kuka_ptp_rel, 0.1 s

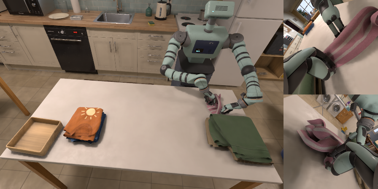R joints 61 32 -42 91 84 -78 13, 554 -15 830, 2 4 -100, 45 89 4, 2, tips 14 36 99, 18 48 102, 4 53 102. L joints 76 24 -34 42 112 -91 -39, 647 77 831, 0 -4 -100, -9 99 -4, 0, tips 14 -38 99, 17 -48 102, 4 -55 103. Torso joints 187. Base. Camera 1315 -473 1610, -72 -3 -70, -6 100 2

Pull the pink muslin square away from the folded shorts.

R: PTP_REL {A1 0.08, A2 -0.13, A3 -0.05, A4 -0.17, A5 -0.06, A6 0.04, A7 -0.02}
R: GRIP(0.0)
R: SET_thumb({thumb_x 0.0, thumb_y 0.4, thumb_z 1.1})
R: SET_index({index_x -0.5, index_y -1.1, index_z 0.6})
R: SET_middle({middle_x 0.0, middle_y -1.7, middle_z 0.1})
L: PTP_REL {A1 0.01, A2 -0.06, A3 -0.03, A4 0.06, A5 -0.04, A6 0.05, A7 0.10}
L: GRIP(0.0)
L: SET_thumb({thumb_x 0.4, thumb_y -1.2, thumb_z -0.3})
L: SET_index({index_x -0.1, index_y 1.9, index_z -0.6})
L: SET_middle({middle_x 0.0, middle_y 2.2, middle_z -0.1})
